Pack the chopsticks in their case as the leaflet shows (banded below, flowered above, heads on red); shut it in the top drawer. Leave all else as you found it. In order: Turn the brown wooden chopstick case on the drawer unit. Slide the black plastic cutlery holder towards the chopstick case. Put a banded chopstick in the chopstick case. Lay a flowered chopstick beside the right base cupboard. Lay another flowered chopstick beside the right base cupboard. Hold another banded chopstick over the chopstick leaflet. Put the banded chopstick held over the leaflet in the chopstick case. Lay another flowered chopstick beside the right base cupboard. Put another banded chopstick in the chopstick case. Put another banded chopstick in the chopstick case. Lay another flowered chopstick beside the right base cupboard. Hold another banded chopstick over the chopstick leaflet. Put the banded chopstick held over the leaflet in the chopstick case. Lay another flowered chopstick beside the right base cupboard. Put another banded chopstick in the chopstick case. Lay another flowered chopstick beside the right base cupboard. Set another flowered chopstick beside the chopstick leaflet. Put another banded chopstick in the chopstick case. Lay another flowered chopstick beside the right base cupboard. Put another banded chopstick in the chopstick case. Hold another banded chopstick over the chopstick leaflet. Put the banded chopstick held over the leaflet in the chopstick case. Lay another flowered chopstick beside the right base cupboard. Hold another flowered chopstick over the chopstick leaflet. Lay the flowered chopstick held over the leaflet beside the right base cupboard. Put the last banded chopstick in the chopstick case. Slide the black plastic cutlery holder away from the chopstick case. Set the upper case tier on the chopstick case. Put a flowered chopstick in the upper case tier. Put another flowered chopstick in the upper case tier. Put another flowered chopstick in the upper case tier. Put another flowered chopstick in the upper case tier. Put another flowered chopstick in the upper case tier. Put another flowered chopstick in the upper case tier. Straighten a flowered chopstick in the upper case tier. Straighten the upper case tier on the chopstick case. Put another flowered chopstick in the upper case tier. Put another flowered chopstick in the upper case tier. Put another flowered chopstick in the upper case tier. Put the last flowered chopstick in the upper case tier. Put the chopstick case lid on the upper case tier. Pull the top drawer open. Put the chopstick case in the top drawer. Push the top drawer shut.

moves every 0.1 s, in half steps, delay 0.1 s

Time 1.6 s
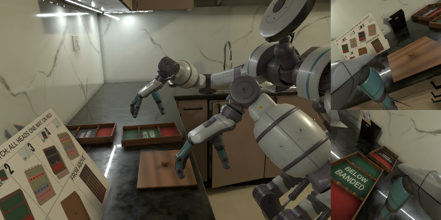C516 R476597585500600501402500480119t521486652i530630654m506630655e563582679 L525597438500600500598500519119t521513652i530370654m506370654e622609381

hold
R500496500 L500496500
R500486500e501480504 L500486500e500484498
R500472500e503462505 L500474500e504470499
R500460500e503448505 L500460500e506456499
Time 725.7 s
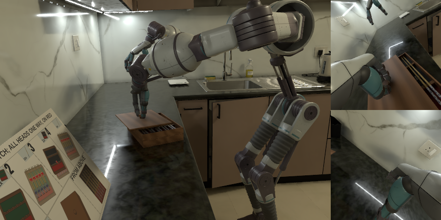C516 R460552674500600501402500482119t521486652i530630654m506630654e551531768 L472586553500600503539503408014t521462653i535429655m509425654e568500468

L552506522e528498482
L540508516503500499500e520502487
L522510510503500499500e508504495
L509514504
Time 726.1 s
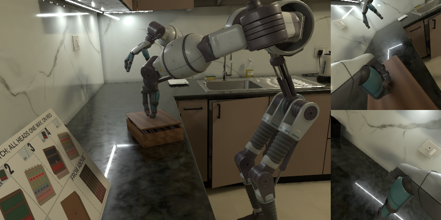C516 R460553674500600501402500482119t521486652i530630654m506630654e551531768 L482588557500600505539505408014t521462653i535429655m509425654e574499464

L500510500501500498500
L498512499
L500508500
L500506500
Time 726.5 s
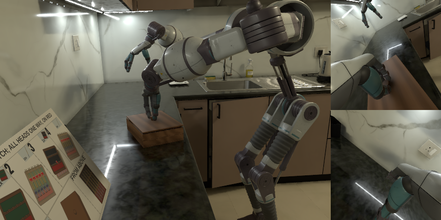C516 R460553674500600501402501482119t521486652i530630654m506630654e551531768 L482591558501600506539505408014t521462653i535429655m509425654e574501464

hold
Lt504483495i497510496
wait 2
L500500500t502491498i499505498m500504498
Lt500499500i501500500m500500501
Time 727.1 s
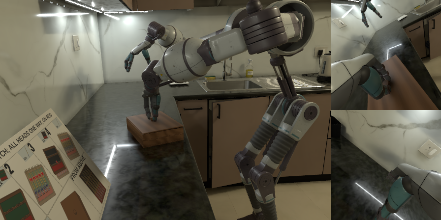C516 R460553674500600501402500482119t521486652i530630654m506630654e551531768 L482592558501600506539505408014t521462653i534429655m509425654e573502464

Lt500501500m500499500
Li500499500
Lt500501500m500499499
Li499499500m500499500
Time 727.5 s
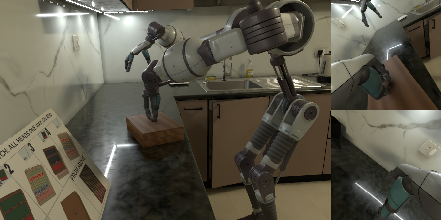C516 R460553674500600501402500482119t521486652i530630654m506630654e551531768 L482592558501600506539505408018t521464653i535428655m509424655e573502464

Lt500505500i500495500m500495500
Lt500507500i500488500m500493500
Lt500505500i499488499m500495500
Lt500501500i499493499
hold
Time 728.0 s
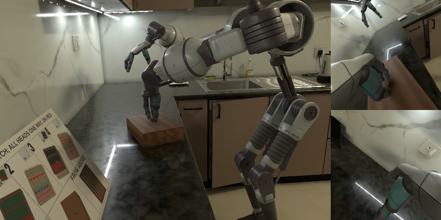C516 R460553674500600501402500482119t521486652i530630654m506630654e551531768 L482592558501600506539505408032t521470653i534418655m509417654e573502464

Lt500497500i500501500
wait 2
L500488500t500504500i500496500m500495500
L500472500t500507500i500493500m500493500
L500454500m500493500
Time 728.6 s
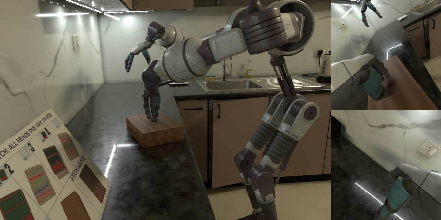C516 R460553674500600501402501482119t521486652i530630654m506630654e551531768 L482591558501600506539505408031t521468653i533416654m509416654e573501464

L500446500e508472495
L498436499e507464497
L497434501497498498500
L489450502487492494500
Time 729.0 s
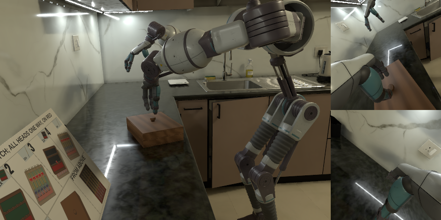C516 R460553674500600501402501482119t521486652i530630654m506630654e551531768 L482581557500600506539505408044t521474653i533410654m509410654e575496463

L481474507475484491500
L476488508469478492500
L476492508468476494500e449430546
L477494506469474497500e453432546
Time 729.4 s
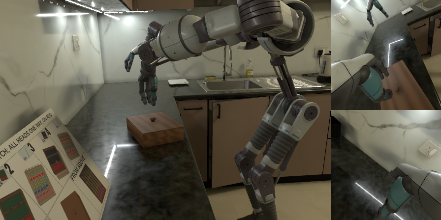C516 R460553674500600501402500482119t521486652i530630654m506630654e551531768 L479573558505600492548490413044t521474653i533410654m509409654e569485468

L477492506471474500500e455436547
L480492506472474506500e463440545
L480496506475472510500e465446547
L480498506477472514500e471464538
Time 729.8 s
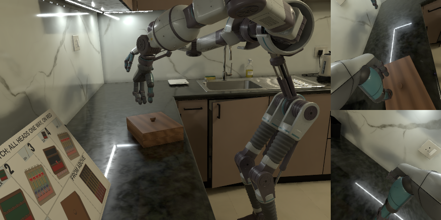C516 R460553674500600501402500482119t521486652i530630654m506630654e551530768 L475572558510596473563473427044t521474653i533410654m509409654e560473477

L481498504477472516500e475496524
L481498504480472520500e479504517
L482500502485472523500e479498522
L483502504487474527500
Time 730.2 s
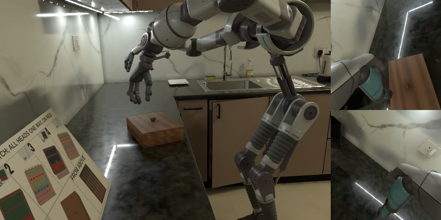C516 R460553674500600501402500482119t521486652i530630654m506630654e551530768 L471571558507592461579471446044t521474653i533410654m509409654e555469483

L483498504489474528500
L488502504490476530500
L486504503494478532500
L486504503497480534500
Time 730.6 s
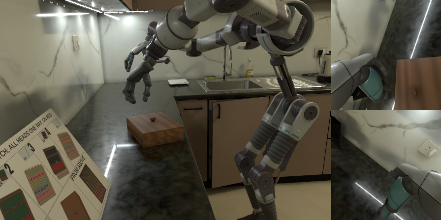C516 R460553674500600501402500482119t521486652i530630654m506630654e551531768 L467571558498589454592484465044t521474653i533410654m509409654e552469487

L487504501499482535500e489522502
L488504500500484536500
L490506501503486535500
L488504500507486538500
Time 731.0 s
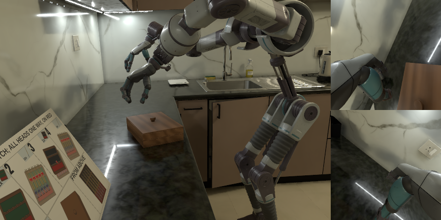C516 R460553674500600501402501482119t521486652i530630654m506630654e551531768 L463572559483586453597507478044t521474653i533410654m509409654e549474487

L491508499508488536500e497546491
L489508498509492537500e498544492
L489508498511494538500e499546494
L491512499512494536500
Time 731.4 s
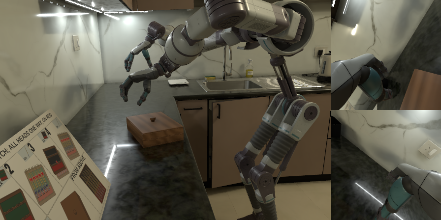C516 R460552674500600501402500482119t521486652i530630654m506630654e551531768 L460572559465582456593533487044t521474653i533410654m509409654e549482486

L491510499512496536500
L492514497515498536500
L493512496517500537500e509558487
L492510495518502535500e510554488
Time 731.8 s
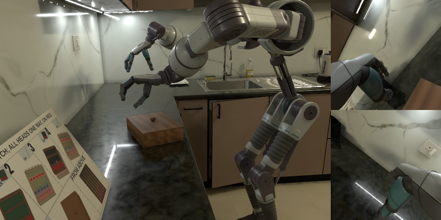C516 R460553674500600501402501482119t521486652i530630654m506630654e551530768 L457573559446575462582557495044t521474653i533410654m509409654e550493483

L492512497518504535500e509552489
L491512496518506535500e511554490
L493514496519508534500e511550490
L493512493518506528500
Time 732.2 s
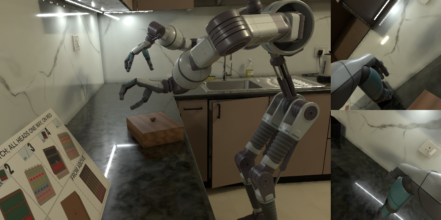C516 R460553674500600501402500482119t521486652i530630654m506630654e551531768 L455574559428564473566575502044t521474653i533410654m509409654e551504481

L496512495514506523500
L495506497508506517500
L498508499507504512500
L498504499505502508500
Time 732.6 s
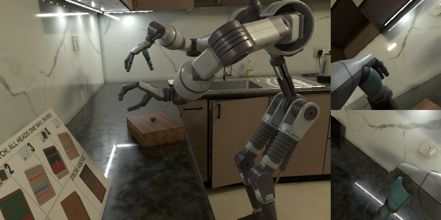C516 R460553674500600501402500482119t521486652i530630654m506630654e551531768 L453576559417553482552585508044t521474653i533410654m509409654e553511480

L498504499
hold
hold
hold
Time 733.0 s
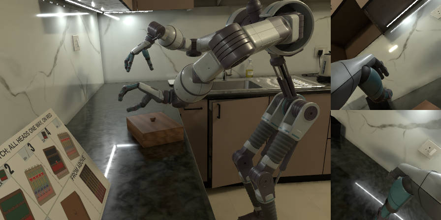C516 R460553674500600501402500482119t521486652i530630654m506630654e551531768 L452576559415550484550586509044t521474653i533410654m509409654e554513480

B499501500
L500500500502500501500 B497503499
B495506499
B492510498
B489514498
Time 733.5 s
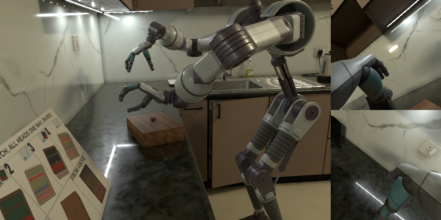C516 R461553673500600501402501482119t521486652i530630654m506630654e552531767 L454576558415550485549587509044t521474653i533410654m509409654e555513479

B485517497
B483520496
B480523495
B478526495
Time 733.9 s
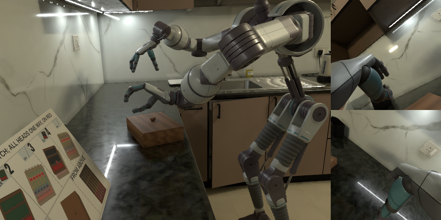C516 R469553669500600501401501483119t521486652i530630654m506630654e560531762 L461576553415550486549587509044t521474653i533410654m509409654e560513474

B476528495
B474531494
B472533493
B470535493
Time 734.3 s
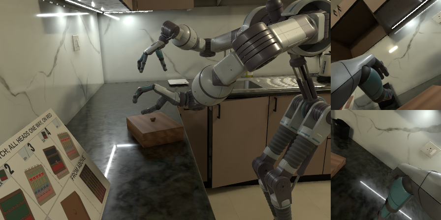C516 R482553661500600501401501485119t521486652i530630654m506630654e574531754 L472576546414550487549587508044t521474653i533410654m509409654e569513466

B468537493
B467539492
B466540492
B466540492
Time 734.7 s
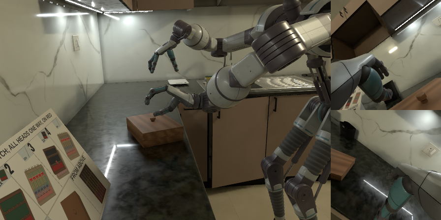C516 R499553652500600501401500487119t521486652i530630654m506630654e592531742 L486576537414550489549587507044t521474653i533410654m509409654e582513455

B465541492
B465541492
B465542492
B465541492
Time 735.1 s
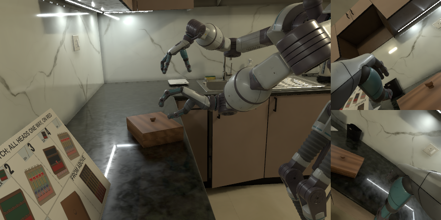C516 R517553641500600501401500489119t521486652i530630654m506630654e612531729 L501576526414550491550587506044t521474653i533410654m509409654e595513442

B465541492
B466540492
B468539493
B469537493
